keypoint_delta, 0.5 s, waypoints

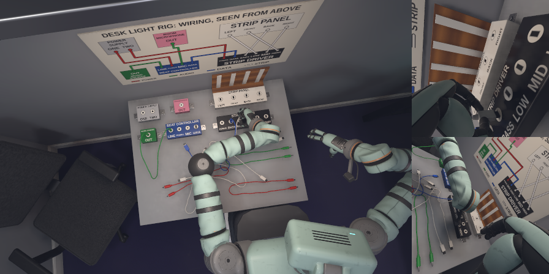R 390 895 122, -1 100 0, -69 0 73, 81, tips 13 -10 103, 18 89 104, 3 90 105. L 128 1098 267, -50 86 -1, 18 9 -98, 4, tips 14 -27 91, 15 -49 92, 6 -38 53. Base. Camera 1150, -2 99 17, 100 2 0

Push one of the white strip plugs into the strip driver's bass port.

R501500500t500500500i500500500m500500500 L503507502495496502497497493t505472480i507525478 B500500500
